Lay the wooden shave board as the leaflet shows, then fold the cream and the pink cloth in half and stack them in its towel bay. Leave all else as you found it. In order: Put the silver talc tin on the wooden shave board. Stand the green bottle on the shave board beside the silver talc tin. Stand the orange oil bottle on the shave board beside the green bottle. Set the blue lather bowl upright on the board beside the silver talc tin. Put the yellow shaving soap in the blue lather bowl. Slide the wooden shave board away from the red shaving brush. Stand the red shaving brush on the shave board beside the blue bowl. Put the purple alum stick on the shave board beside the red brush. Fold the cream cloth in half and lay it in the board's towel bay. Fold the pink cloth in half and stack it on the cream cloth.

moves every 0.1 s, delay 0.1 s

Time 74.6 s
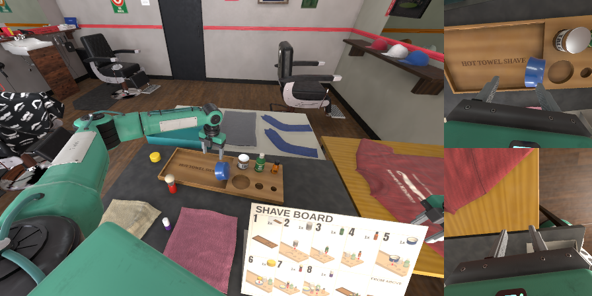C541 R661642309500600500493500400045e654548223 L490635397499600501588502453077e408572354 E527541

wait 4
L500500499
hold
hold
hold
L499499501498498501533
L499498503496494502500
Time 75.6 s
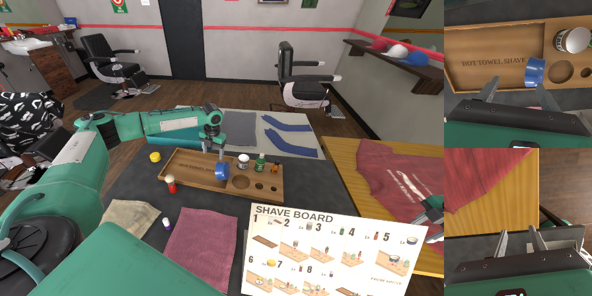C541 R661642309500600500493500400045e654548223 L490636397498600500588502453077e409572354 E527541

L499499506495490502500
L500500508493487503500
L499502509491486503500e522500508
L499502509491485503500
L499502510491485502500
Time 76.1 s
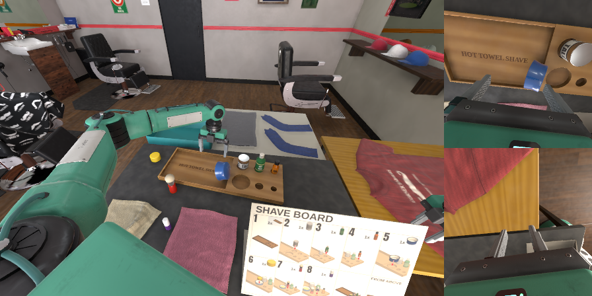C541 R661642309500600500493500400045e654548223 L490636402495599486596501474110e417572357 E527541

L500502510490485501500
L500503509490485501500
L499504509491485501500
L499505509491485500500
L500505508490484499500
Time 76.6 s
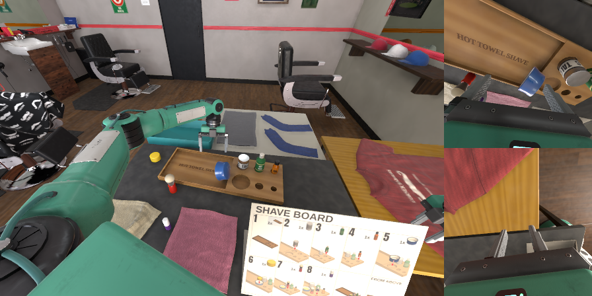C541 R661642309500600500493500400045e654548222 L490638408500594466600501503110e427576359 E527541

L499506508491485498500
L498507507491485498500
L498508504491485498500
L497508501491485497500
L496508496491485496500
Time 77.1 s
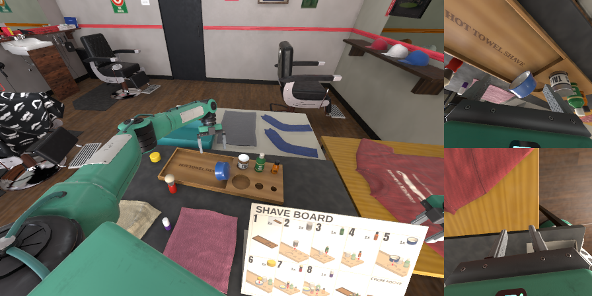C541 R661642309500600500493500400045e654548222 L490643411515586451595501531110e434581358 E527541

L496509493491484496500
L496508491492484495500
L497506490492485494500e485510494
L497504489492485494500
L498504488492485494500
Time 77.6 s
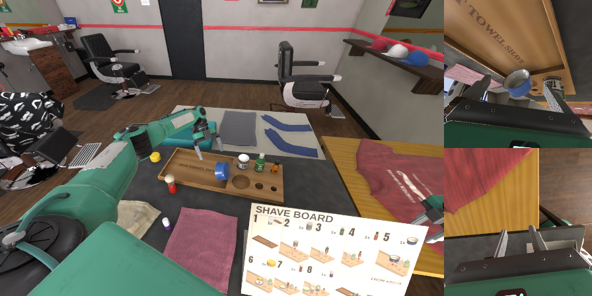C541 R661642309500600500493500400045e654548222 L488647408538574445582501558110e424587355 E527541

L497504488493485493500
L497503489494485493500
L498503489494484492500
L498503489494484492500
L498503490494485492500
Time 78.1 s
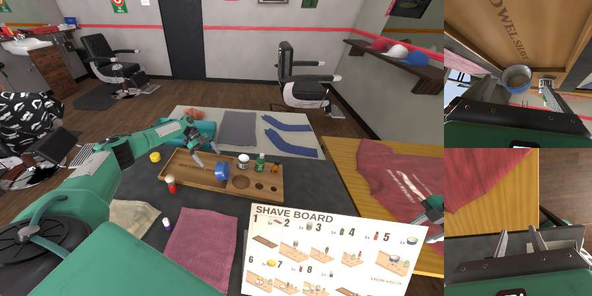C541 R661642309500600500493500400045e655548223 L487650402563561452561500579110e408594347 E527541

L498503490495485491500
L498504490496485491500
L498503491496486491500e480507485
L499502494497489493500
L499502497498493496500
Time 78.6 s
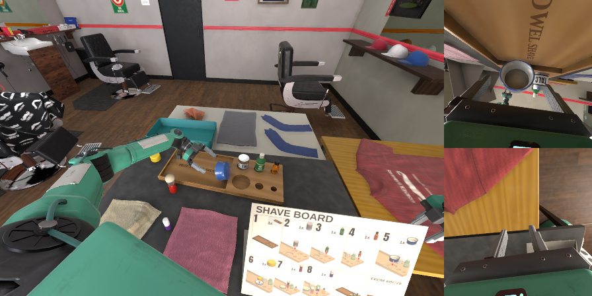C541 R661642309500600500493500400045e655549223 L487652398583545467537500593110e395598338 E527541

L499501498499497498500
L500500498500499499500
hold
hold
L506501497
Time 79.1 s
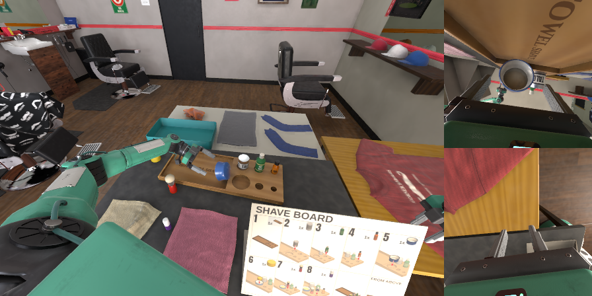C541 R661643309500600500493500400045e655549223 L487653397586542470533500595110e394599337 E527541

L512504494
L516506492500501500500
L517507492
L516507492
L514506493
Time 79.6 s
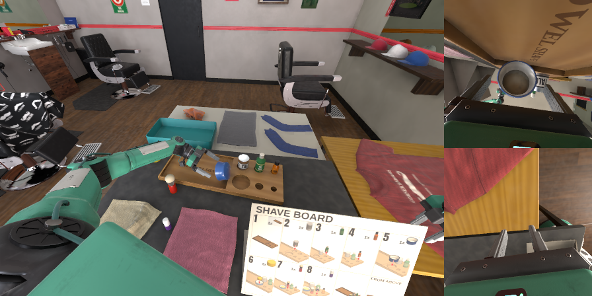C541 R661643309500600500493500400045e655549223 L494656394585542469534500594110e397602338 E527541

L513505494
L513505495
L512505495
L509505495
L505502497
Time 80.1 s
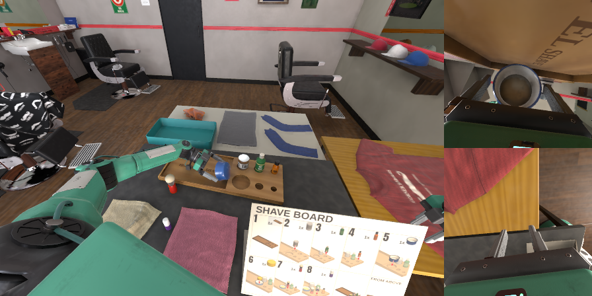C541 R661643309500600500493500400045e654549223 L501660391585542469534500594110e400605338 E527541

hold
hold
L500499499501500500460
L500499499501500500460
L499499499500500500460
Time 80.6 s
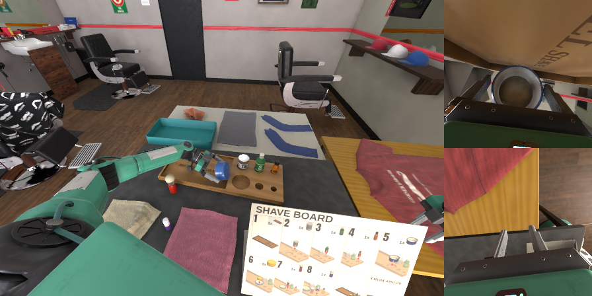C541 R661643309500600500493500400045e655549223 L502660391585543470534500594097e400605338 E527541

L499499499500500500490
L500499499500500500490
L500499499500500500490
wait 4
L500493499
L499487499
L499483499501501501500e497489505
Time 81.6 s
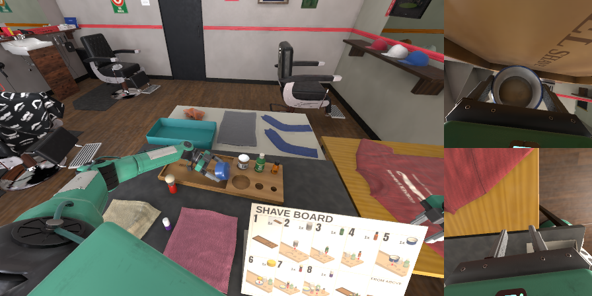C541 R661643309500600500493500400045e655549223 L502659391585543470533500594096e399604338 E527541

L499483499502502504500
L500484498503505509500
L500487497505507512500
L500488497506507514500
L501489497507507515500
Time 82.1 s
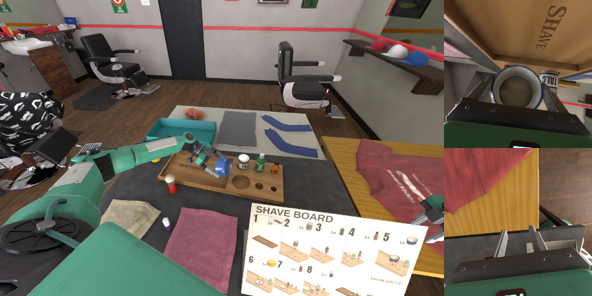C541 R661642309500600500493500400045e655549223 L502651390575557467541499591096e399594343 E527541

L502490497507508515500
L503490497508508514500
L504491496508508514500
L504492496509507514500
L505493496509507514500
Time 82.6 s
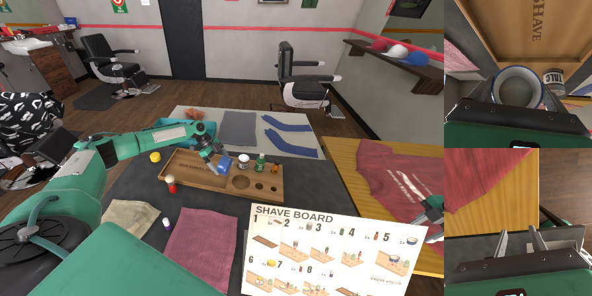C541 R661642309500600500493500400045e654549223 L504647389550580468554500584096e404586349 E527541

L505494495509508514500
L505495496510508513500e519487512
L506495496510508513500e519487511
L506496496511508513500e520489510
L507497495511508512500
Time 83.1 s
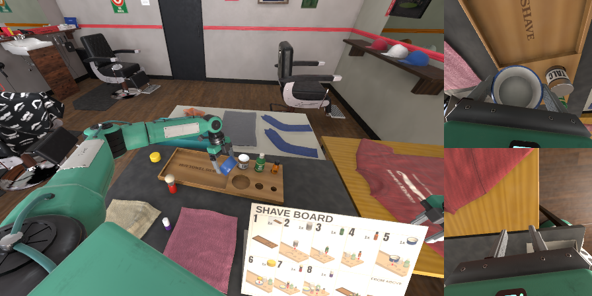C541 R661642309500600500493500400045e654548223 L507644387523595480566500575096e413578354 E527541

L507497496511508512500
L507498496512507512500
L507499496512507511500
L507500496512508511500
L507501496513508511500
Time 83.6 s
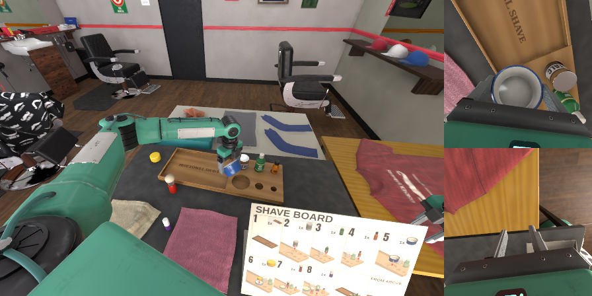C541 R661643309500600500493500400045e654549223 L511644386499600501576500565096e424575358 E527541

L507501497513508510500
L507501497513508509500e523495505
L508502497514508509500e525494505
L507503497514507509500
L507503498514507509500
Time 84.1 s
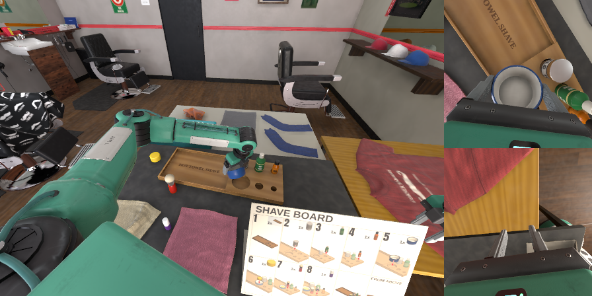C541 R661642309500600500493500400045e654548223 L515645384482594529585500553096e435572361 E527541

L507504498514508508500
L507505498515508508500
L506505499515508507500
L506506499515507506500
L505507499513506505500
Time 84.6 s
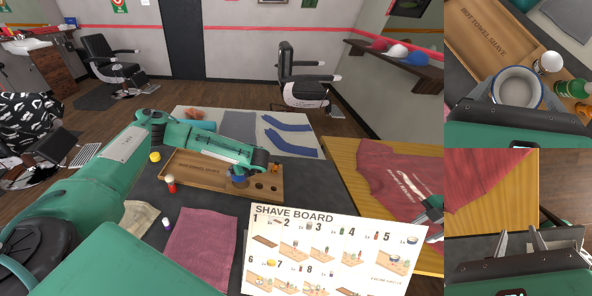C541 R661642309500600500493500400045e654548223 L520648384476579557592500540096e446573361 E527541

L505507499511506505500
L505509500507504503500e516505498
L504510499503501501500e513505498
L502506499
hold
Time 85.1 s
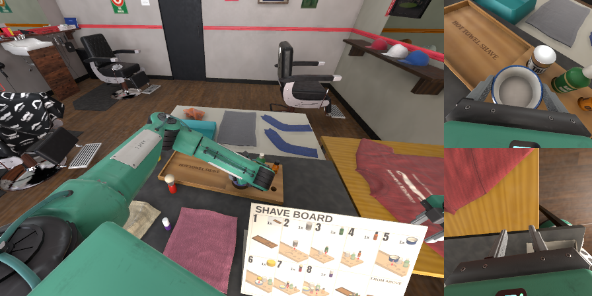C541 R661642309500600500493500400045e654548223 L523654384475568569594500534096e453577360 E527541

hold
hold
hold
hold
L498498500
hold
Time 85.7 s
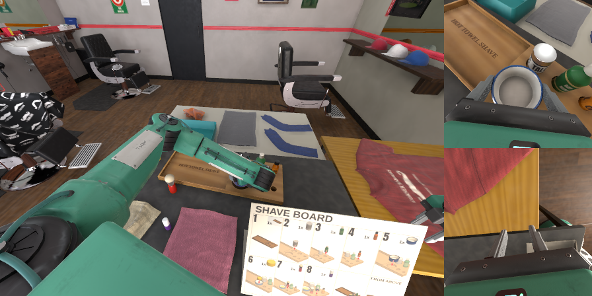C541 R661642309500600500493500400045e654548223 L523654384475568569594500534096e453576360 E527541

hold
hold
L498500499
L498503499
L498505499
L499504499
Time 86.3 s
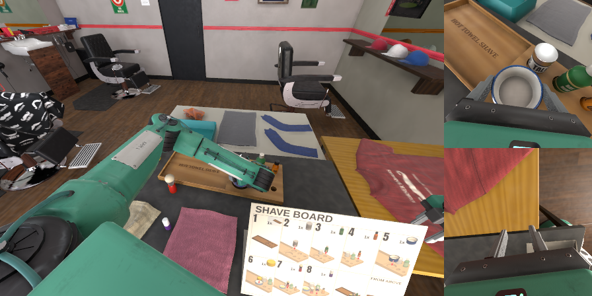C541 R661642309500600500493500400045e654548223 L522655384475568569594500534096e453577360 E527541

L499504499
L499504499
L499504500
L499504500
L499505499
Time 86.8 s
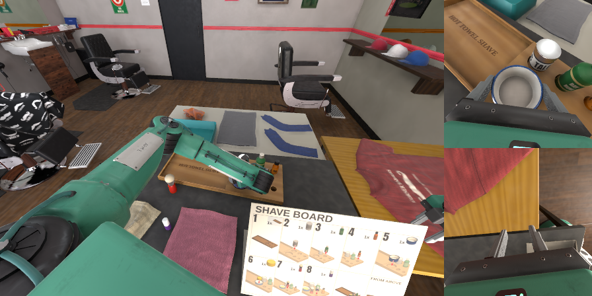C541 R661642309500600500493500400045e654548223 L523658384475568569594500534096e453579359 E527541

L498505499
L498504499
L499504499
L499504499
L499504500
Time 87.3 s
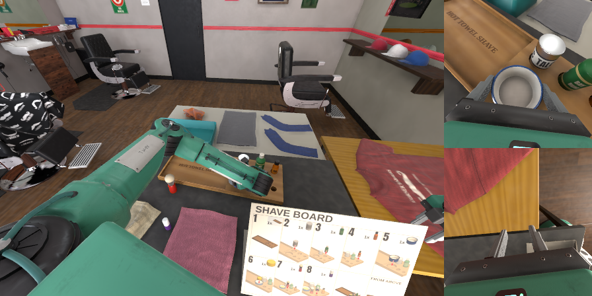C541 R661642309500600500493500400045e654548223 L522661384475568569594500534096e454581359 E527541

L499504500
L499499499
hold
hold
hold
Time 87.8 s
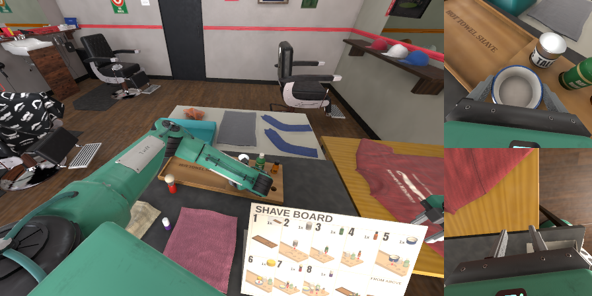C541 R661642309500600500493500400045e654548223 L522662384475568569594500534096e454582359 E527541

hold
hold
L499499500500500500514
hold
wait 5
L499495499
